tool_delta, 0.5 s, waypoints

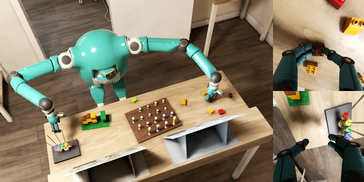R -582 1449 860, 0 100 -1, 12 -1 -99, 52, tips 0 -35 145, 12 34 146, -12 34 146. L 425 1584 1119, 1 100 0, -74 1 -68, 25, tips 0 20 144, 12 -22 146, -12 -22 145. Base. Camera 2362, -5 79 61, 100 6 0

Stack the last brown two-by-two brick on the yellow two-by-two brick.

R500500500500500500501t500499500i500500500m500500500 L494511486500500500485t500472486i500524491m500524491 B500500500
